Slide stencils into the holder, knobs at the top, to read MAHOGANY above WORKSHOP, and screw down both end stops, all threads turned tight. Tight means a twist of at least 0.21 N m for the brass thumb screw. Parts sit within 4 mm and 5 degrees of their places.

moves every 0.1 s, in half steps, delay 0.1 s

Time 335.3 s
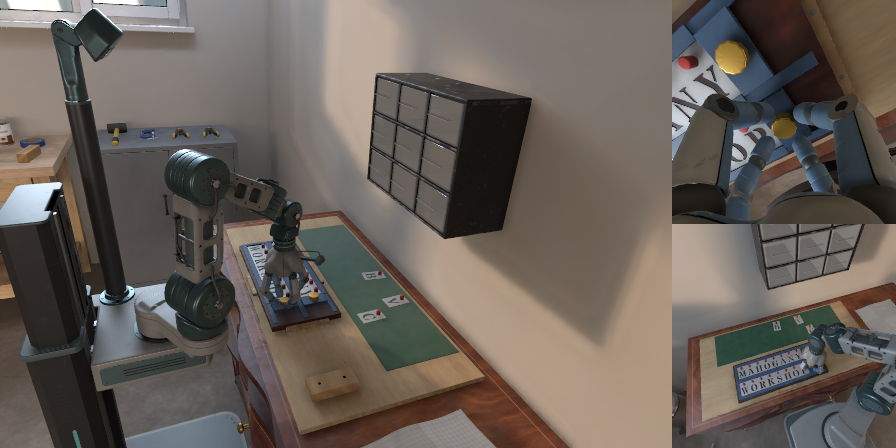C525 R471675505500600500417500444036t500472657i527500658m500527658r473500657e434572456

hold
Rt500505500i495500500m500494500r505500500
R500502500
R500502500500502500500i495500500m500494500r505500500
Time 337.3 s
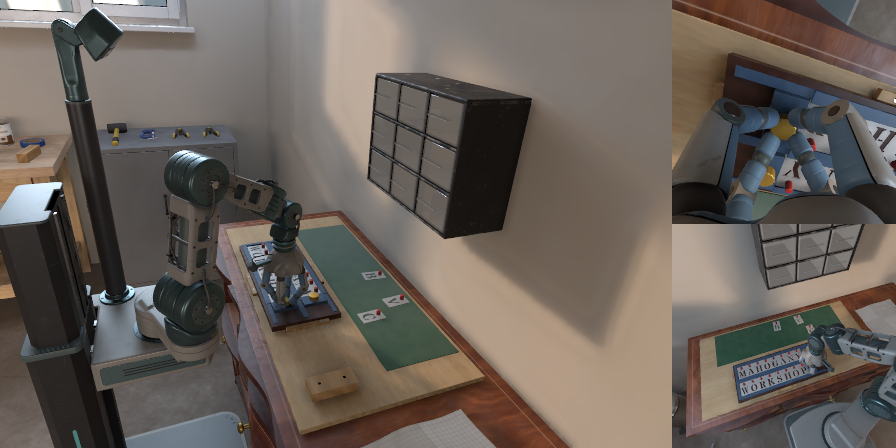C525 R471676505500600500522500598020t500480657i520500657m500519657r480500657e434572457

R500498500500618500500
R498498499500618500500e494506500
R498498499500618500500
R498498499500618500500
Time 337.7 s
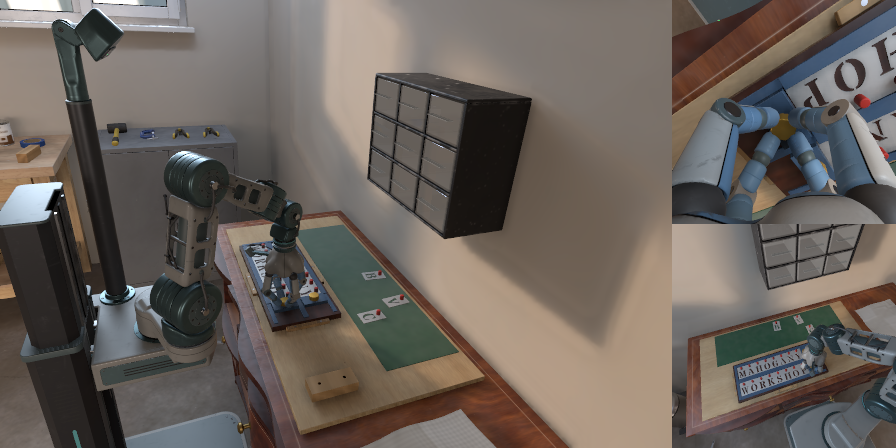C525 R472676505500600500588500548020t500480657i520500657m500519657r480500657e433573457

R498498499500616500500
R498498499502616501500
R498498499502618501500
R498498499500618500500
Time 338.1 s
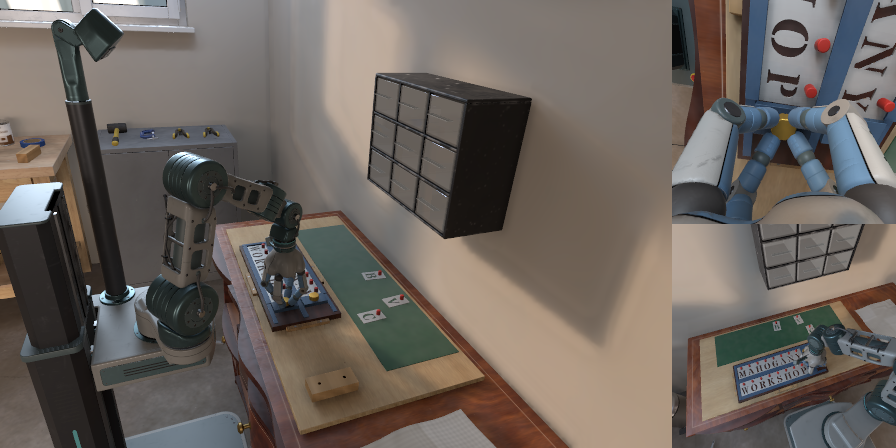C525 R472676505500600500594500465020t500480657i520500657m500519657r480500657e433573457

R497498501500618500500e493506501
R499498502500618500500
R499498502500616500500
R499498502500614500500t500510495i483500491m500483491r516500491
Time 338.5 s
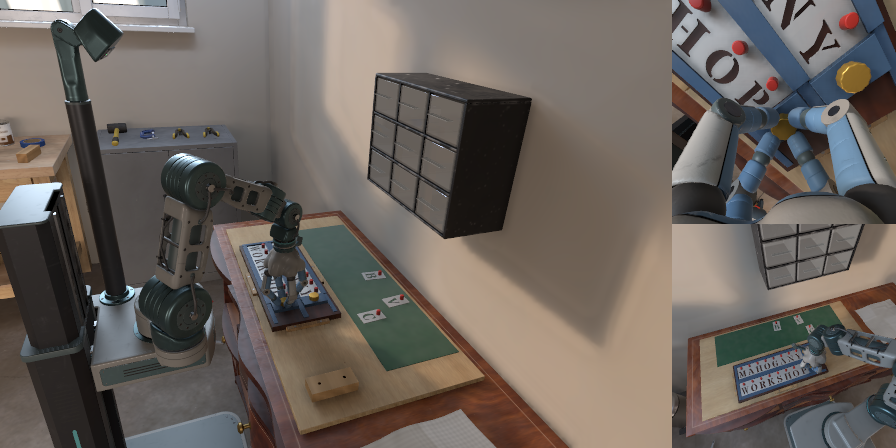C525 R472676505500600499535500406020t500480657i520500657m500519657r480500657e432574457

R499498502501604498500t500503499i494500498m500494498r506500498
R499498502501584498500t500499500i501500500m500501500r499500500
R499496502502548501500t500497500i503500500m500503500r497500500
R500496500502510501500t500495500i505500500m500505500r495500500
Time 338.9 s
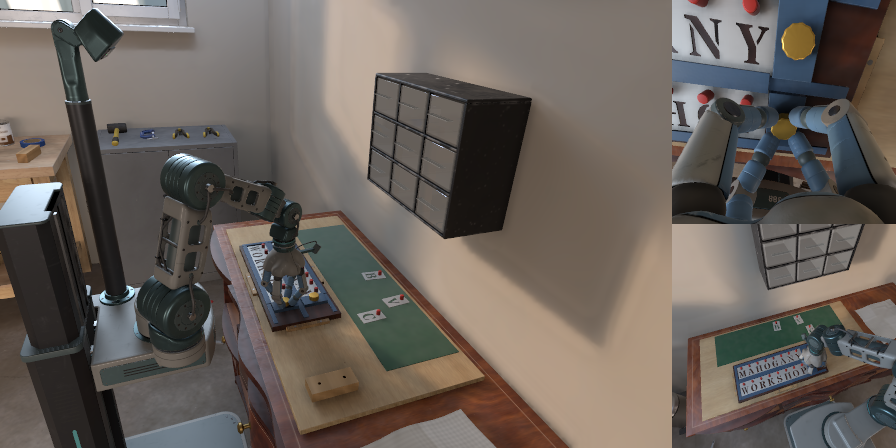C525 R471676505500600500468500405024t500478657i522500658m500521658r479500658e432574457

R500498500500466500500t500494500i506500499m500507499r494500500
R500500500500430500500t500497500
R500502500500402500500t500499501i502500500m500503500
R501500498500386500500t500500501e499502502
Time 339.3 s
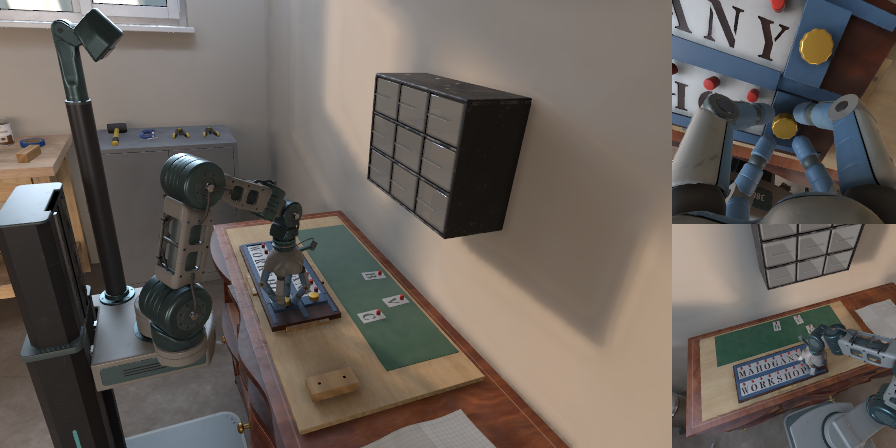C525 R471675505500600500499500400036t500473657i527500657m500528657r473500657e432574457

R500500500500380500500
R500500500500378500500
R502500501500378500500
R500500500500378500500
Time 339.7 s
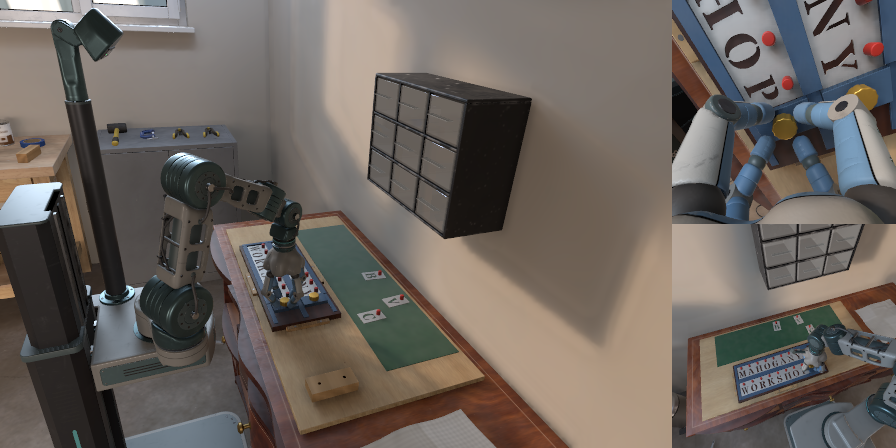C525 R471675505500600500576500435036t500473658i527500658m500528658r473500657e432574457

R498500499500378500500
R500500500500378500500
R500500500500378500500
R500500500500378500500
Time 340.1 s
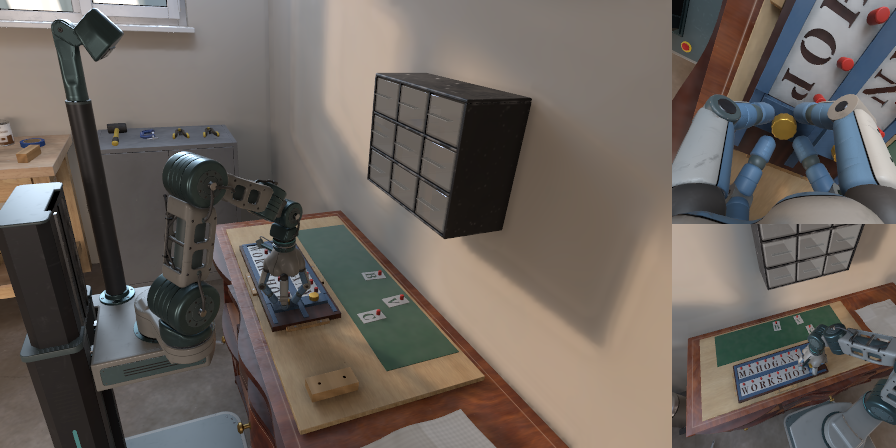C525 R471675505500600500598500519036t500473658i527500658m500528658r473500657e433573456

R500500500498378499500
R500500500498378499500
R500500500500378500500
R500500500500376500500
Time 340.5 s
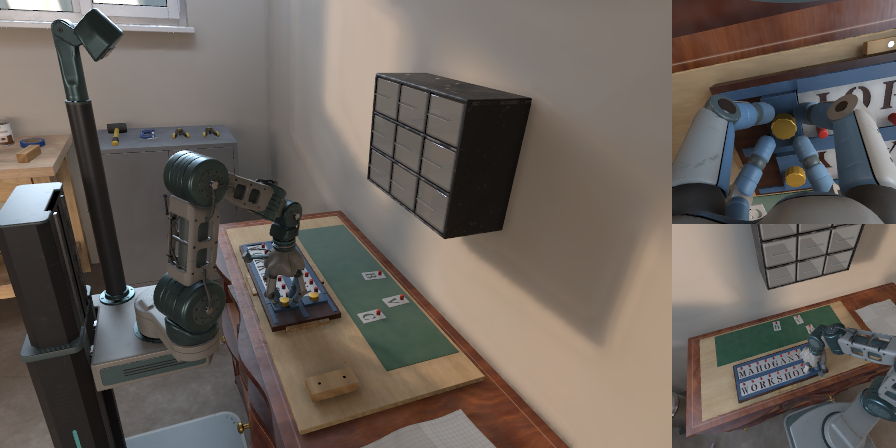C525 R471675505500600500547500588036t500473658i527500658m500528658r473500657e434572456

R502498501500378500500
R500500500500378500500
R500500500500378500500
R500500500500378500500
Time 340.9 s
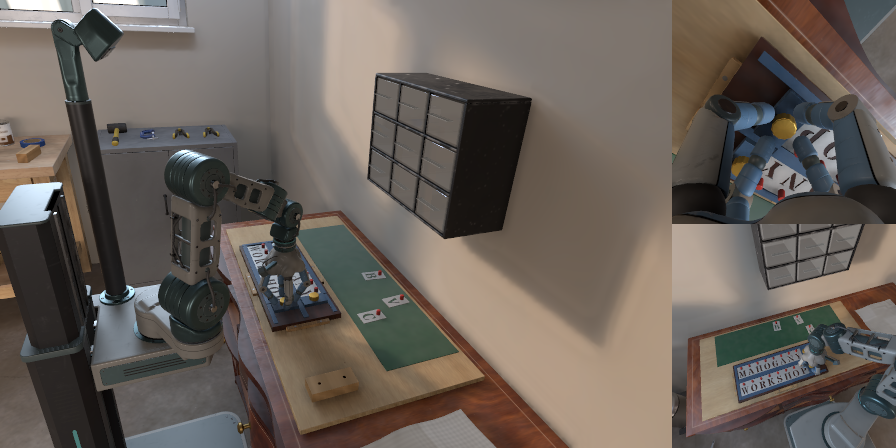C525 R471675505500600500461500592036t500473658i527500658m500528658r473500657e434572456

R500500500500378500500
R500500500500378500500
R500500500501378498500
R500500500501378498500
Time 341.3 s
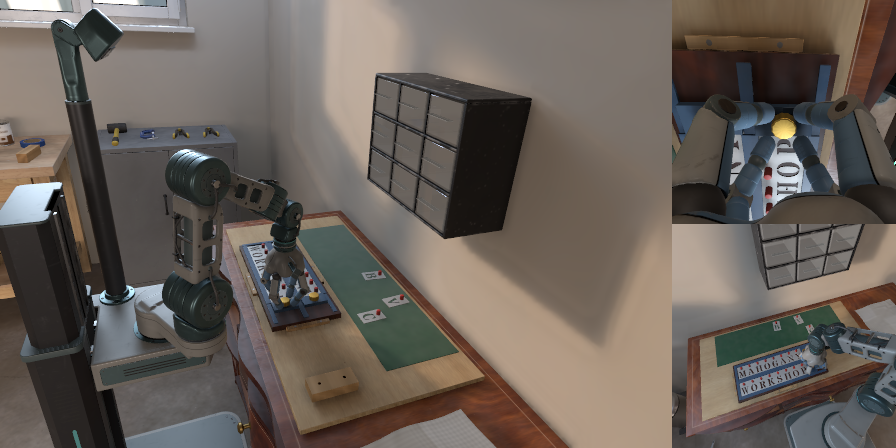C525 R471675505499600500404499528036t500473658i527500658m500528658r473500657e434572457

R500500500500376500500
R500500500500386500500
R500500500500428500500
R500500500500472500500
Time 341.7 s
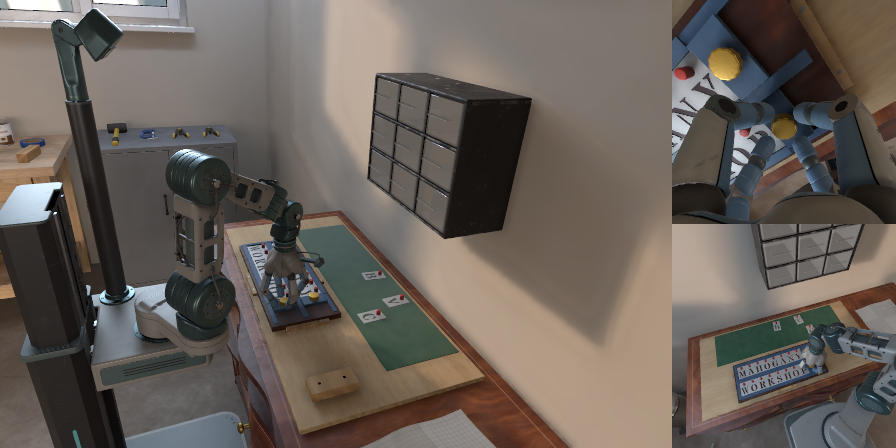C525 R471675505500600500415500448036t500473658i527500658m500528658r472500657e435572457

R500500500
hold
Rt500506500i495500500m500494500r505500500
hold
R500502500500502500500t500506500i495500500m500494500r505500500
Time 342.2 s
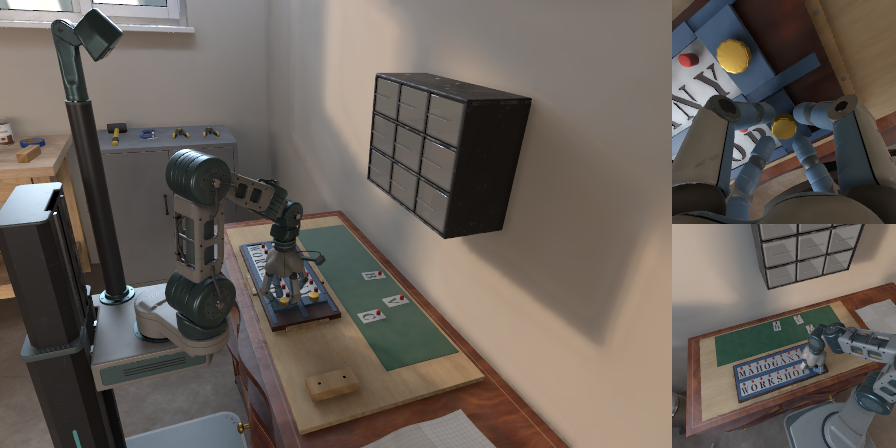C525 R471675505499600500418500443034t500474658i527500658m500527658r473500657e435572457

R500502500500506500500t500506500i495500500m500494500r505500500
R500500500500510500500t500501500i495500500m500494500r505500500
R498500499500526500500i499500500m500499499r505500500
R498502499500548500500t500506497i494500497m500493496r505500497
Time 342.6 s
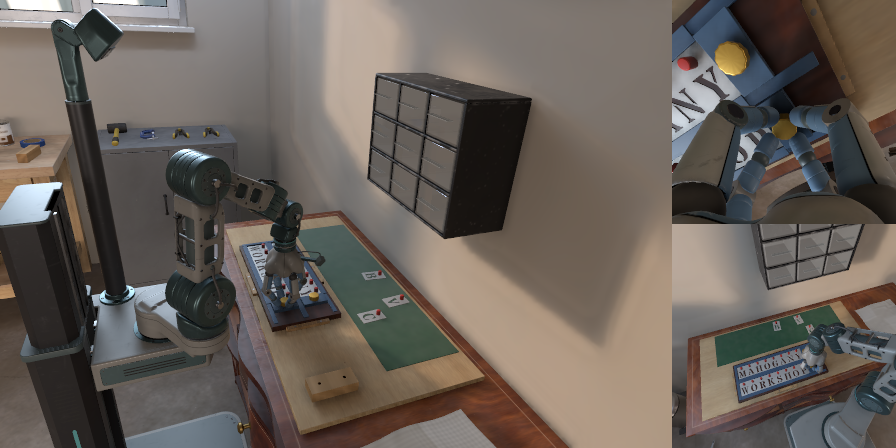C525 R472675505500600500416500446023t500479659i522500658m500522659r479500658e435572457

R500502500500580500500t500512494i486500492m500485492r513500493
R500500500498604499500t500517492i477500488m500478489r520500489e496506500
R500500500498614499500t500517491i477500487m500477488r521500488
R500498500500618500500t500517492
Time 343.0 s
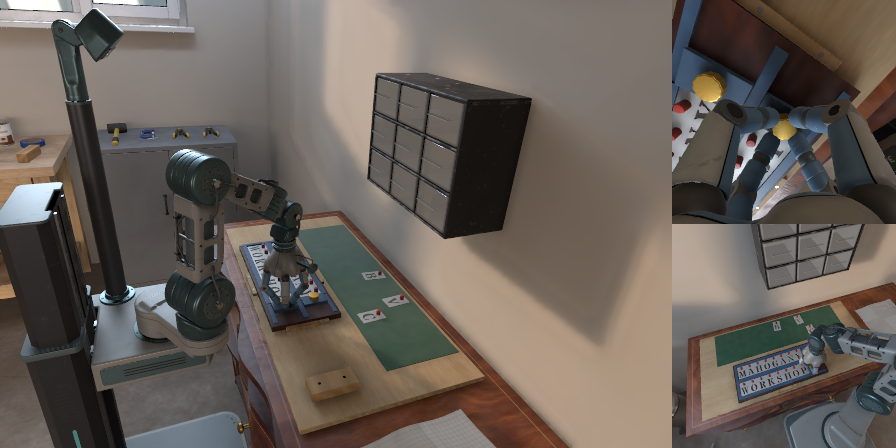C525 R471676505500600500400500496021t500480657i520500657m500520657r480500657e434572457

R500500500500618500500i478500488
R500498500500618500500
R498498499500618500500
R500498500500618500500
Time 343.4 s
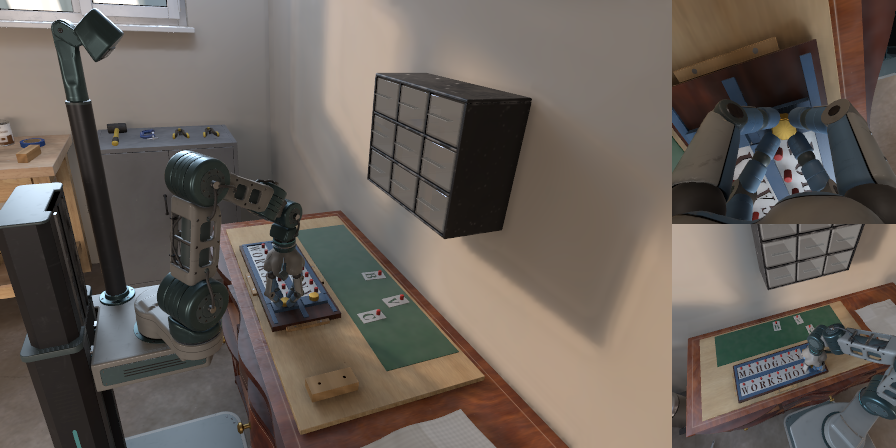C525 R471676505500600500432500573020t500480658i520500657m500520657r481500657e434572457

R498498499500618500500
R498498499500618500500
R500498500500618500500
R500498500500618500500e493504501
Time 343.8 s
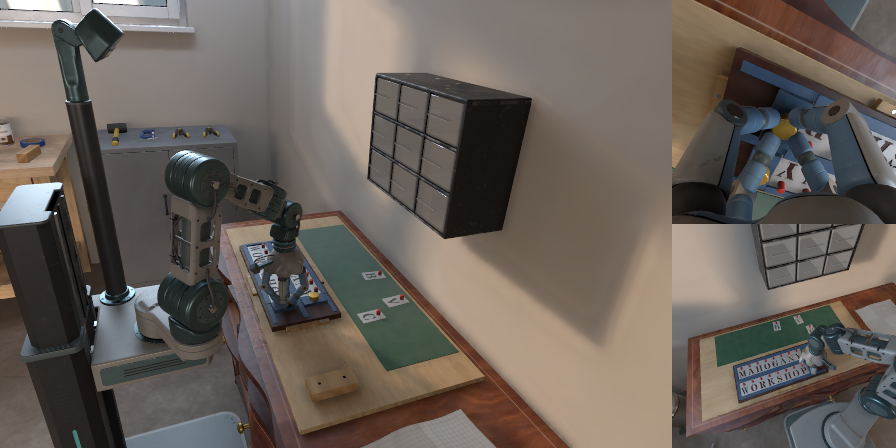C525 R472676505500600500511500599020t500481658i520500657m500520657r481500657e434572457

R499498502500618500500
R497498501501618498500
R499498502500616500500
R500498500502616501500
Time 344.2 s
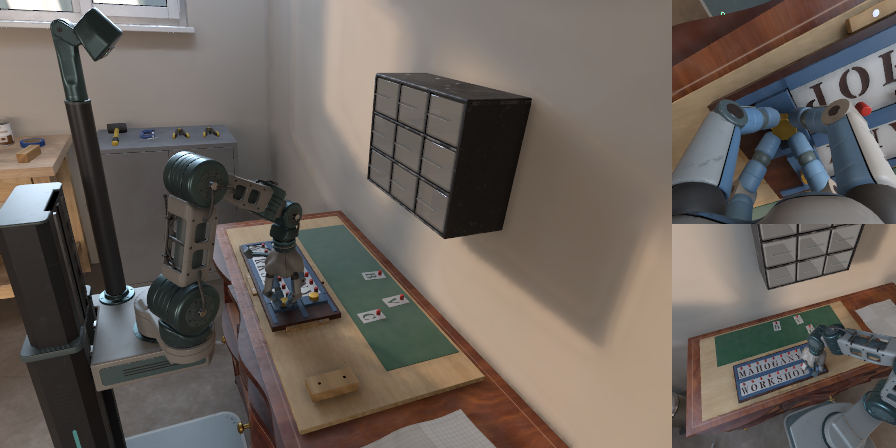C525 R471676505500600499582500557020t500481658i520500657m500520657r481500657e433573457

R500498500502618501500
R499498502500618500500
R499498502500618500500
R500498500500618500500e492506499
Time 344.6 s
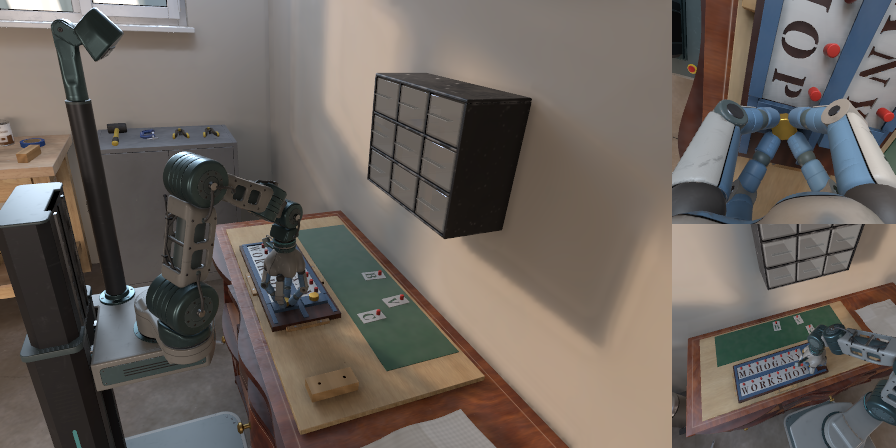C525 R471676505500600500597500475020t500481658i520500657m500520657r481500657e433573457

R500498500500618500500
R500498500501618498500
R500498500500618500500
R500498500500616500500t500512494i483499491m501483491r516499492
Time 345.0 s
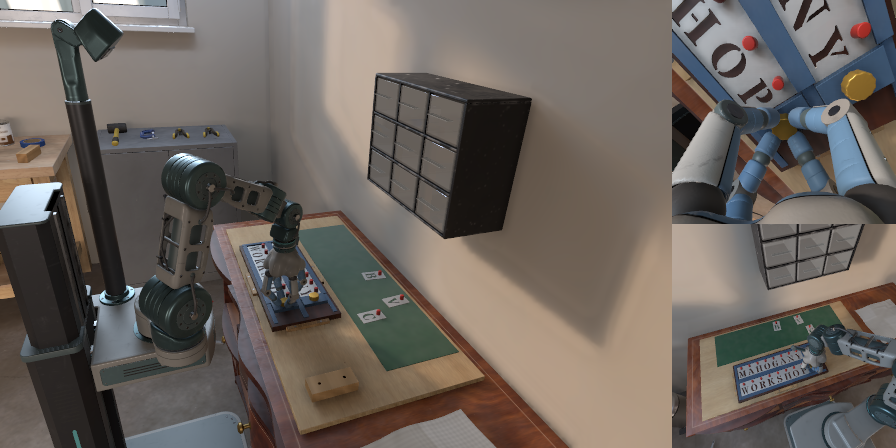C525 R471676505500600500545500411020t500481658i520500657m500520657r481500657e432574457

R500498500500604500500t500504498i494500497m500494497r505500497
R500498500500584500500t500499500i501500500m500501500r499500500
R500496500500548500500t500497500i503500500m500503500r497500500
R500496500500510500500t500495500i505500500m500505500r495500500
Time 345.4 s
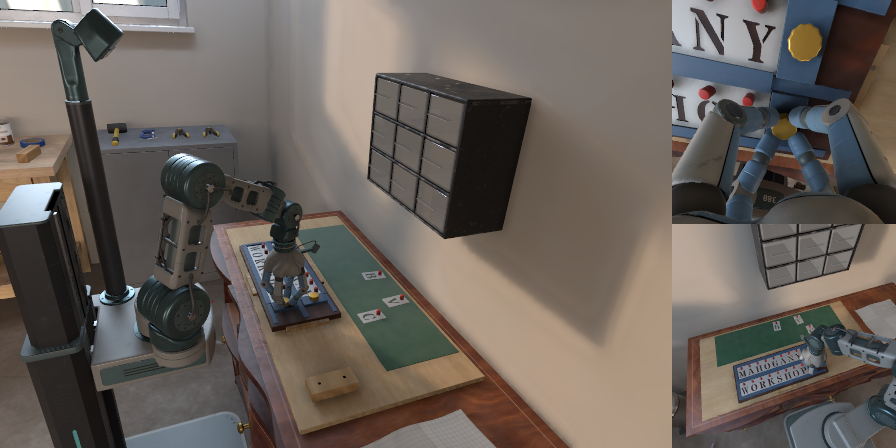C525 R471676505500600500472500404022t500479658i521500658m500521658r479500657e432574457

R500498500500466500500t500493500i507500500m500507500r493500500
R500500500500430500500t500495500i504500500m500505500r495500500
R500500500500402500500
R500500500500386500500
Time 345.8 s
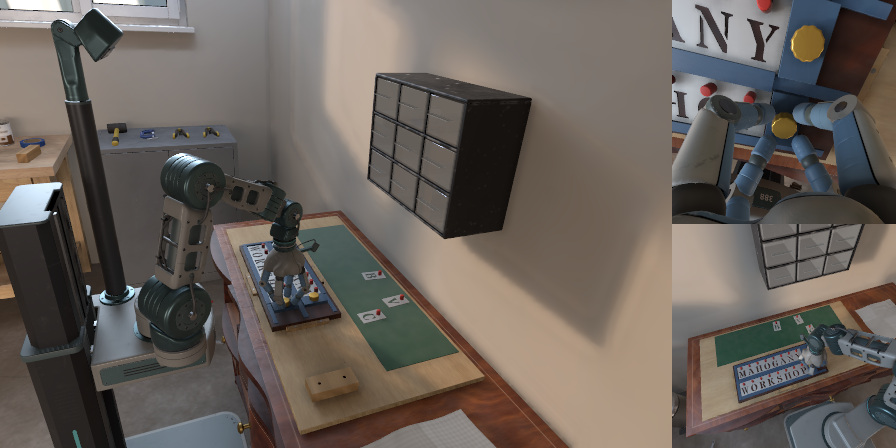C525 R471675505500600500490500401035t500473658i527500658m500527658r473500657e432574457

R500500500500378500500e497502501
R500500500500378500500
R498500499500378500500
R502502501500378500500
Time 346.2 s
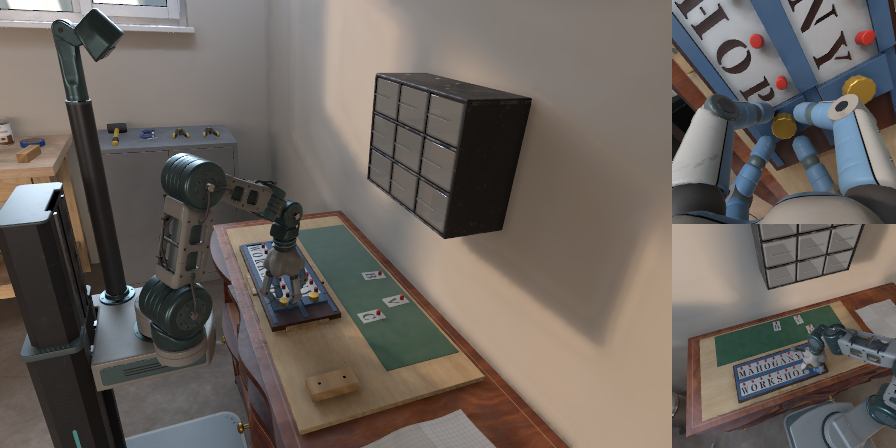C525 R471675505500600500568500427037t500472658i527500658m500528658r473500657e432574457

R502500501500378500500
R498498499500378500500
R498500499500378500500
R500500500500378500500
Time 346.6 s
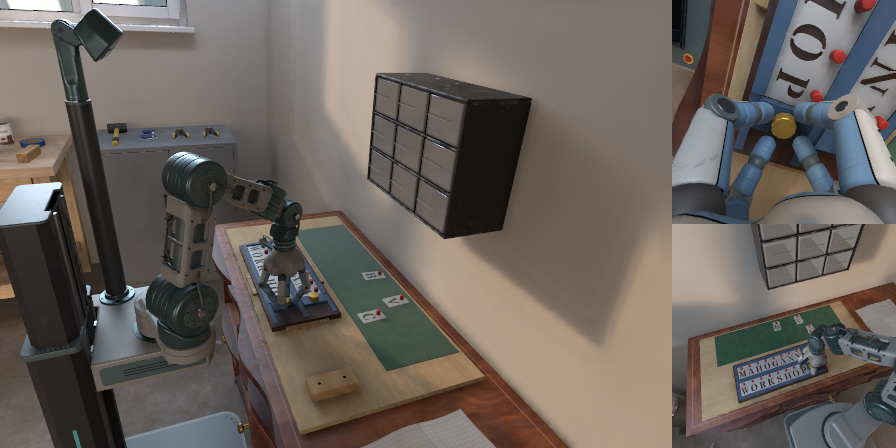C525 R471675505500600500600500507037t500472658i527500658m500528658r473500657e433573456

R500500500500376500500
R500500500500378500500
R500500500500378500500
R500500500498378499500
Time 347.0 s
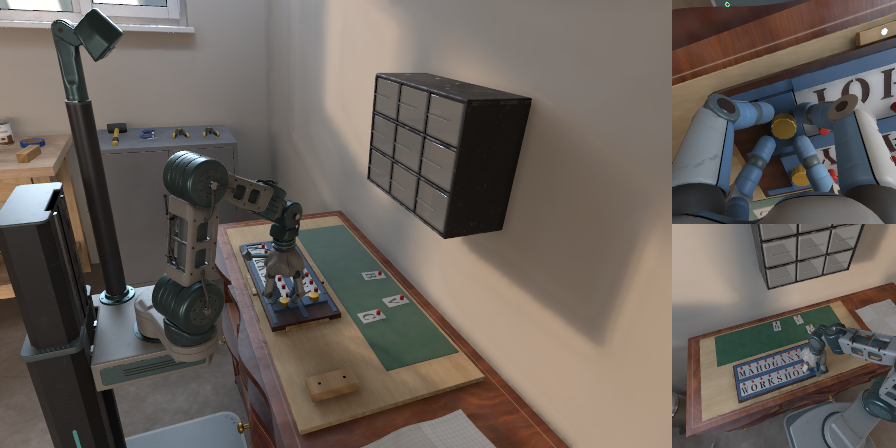C525 R471675505500600500557500582037t500472658i527500658m500528658r473500657e433572456

R500500500498378499500
R499500502500378500500
R500500500500378500500
R500500500500378500500
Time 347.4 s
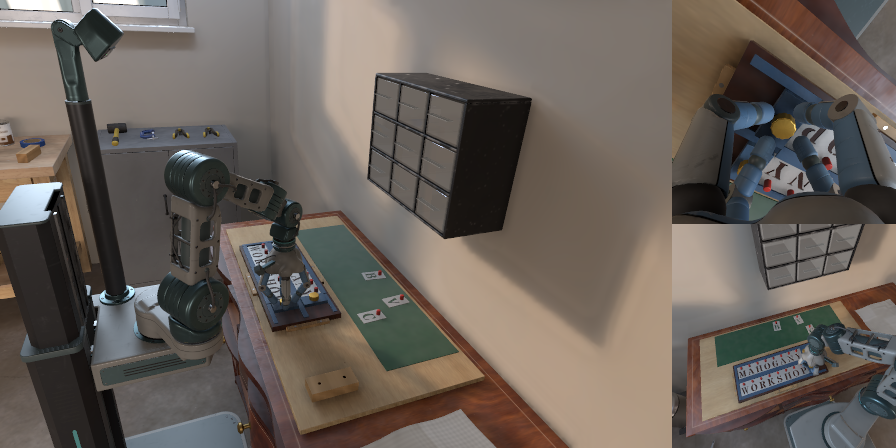C525 R471675505500600500472500596037t500472658i527500658m500528658r473500657e434572456

R500500500500378500500
R500500500500378500500
R500500500501378498500
R500500500501378498500
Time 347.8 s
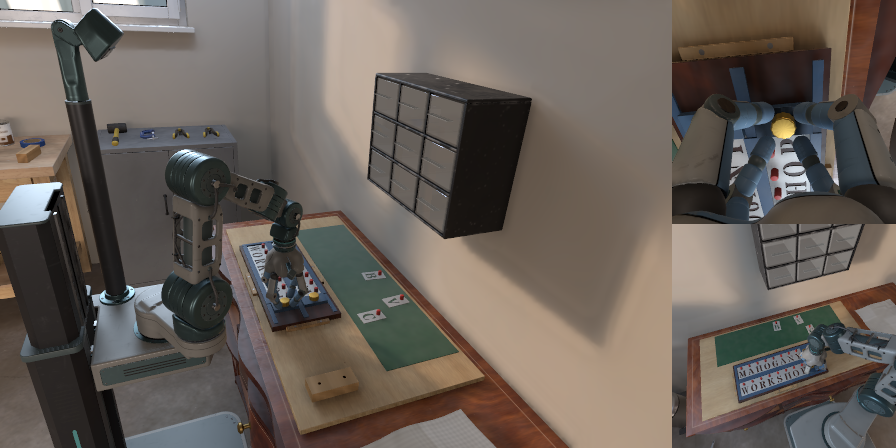C525 R471675505499600500408500538037t500472658i527500658m500528658r473500657e434572457

R500500500500378500500
R500500500500386500500
R500500500500426500500
hold
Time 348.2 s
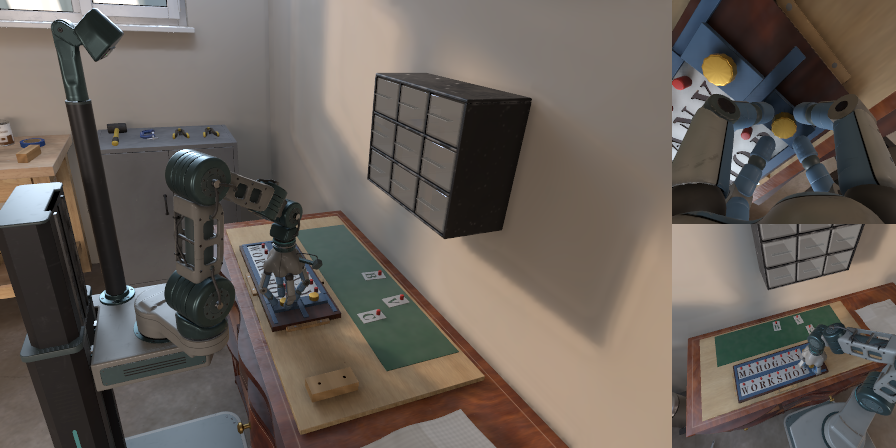C525 R471675505500600500411500454037t500472658i527500658m500528658r473500657e434572456

hold
R500500500500500500500
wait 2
R500500500500502500500t500506500i495500500m500495500r504500501
R500502500
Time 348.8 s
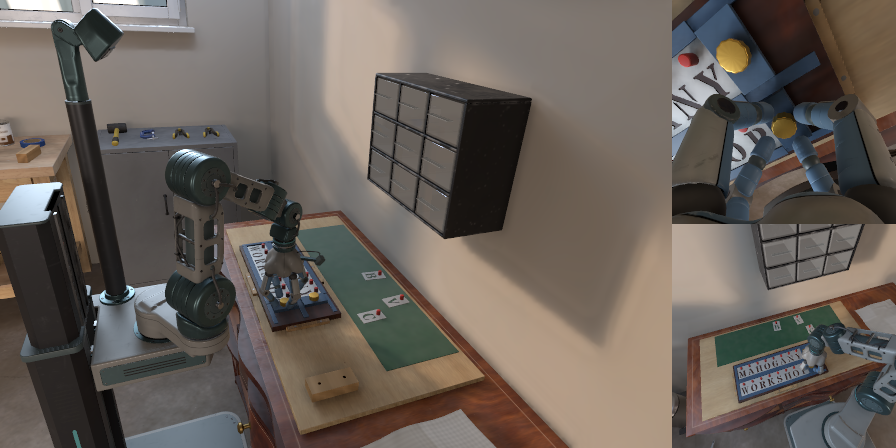C525 R471675505500600500418500443037t500472658i527500658m500528658r473500657e434572456

R500502500500504500500t500506500i495500500m500495500r504500500
R500500500500512500500t500506500i495500500m500494500r506500500
R500500500500540500500t500506500i495500500m500495500r506500500
R500500500500570500500t500501500i499500500m500494500
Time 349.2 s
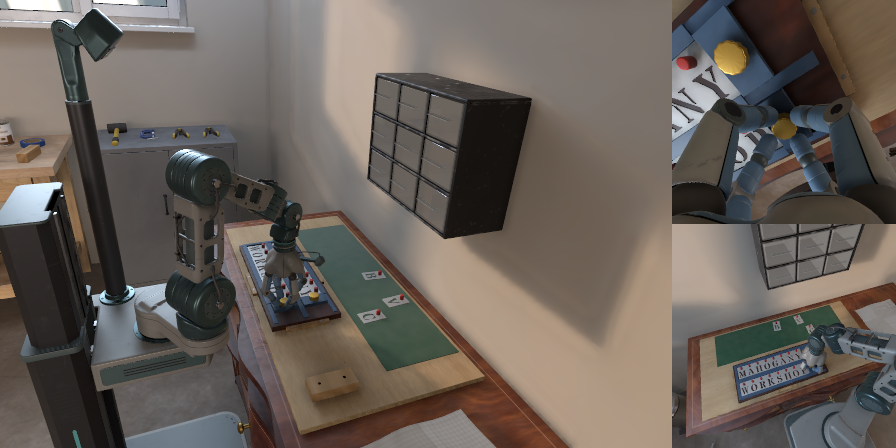C525 R471676505500600500415500447025t500479658i522500658m500522658r477500658e435572457

R500500500500592500500t500503498i497500499m500497499r502500499
R500502500500604500500t500510495i487500494m500488494r511500494
R500502500500610500500t500516492i478500488m500479488r520500489e496506500
R500500500500612500500t500520490i473500484m500473484r525500485
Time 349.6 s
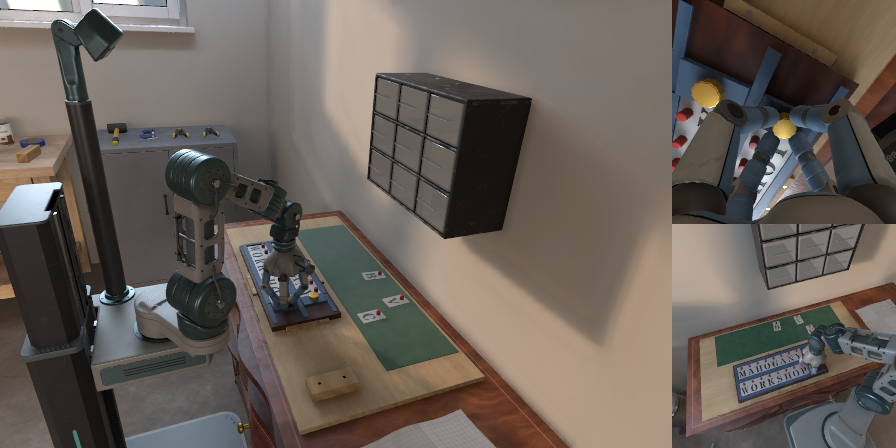C525 R471676505500600500400500506022t500480658i521500658m500521658r480500658e435572457

R498500499500612500500t500519490
R500500500499610502500i475500486
R498498499500610500500r524500486
R498498499500610500500
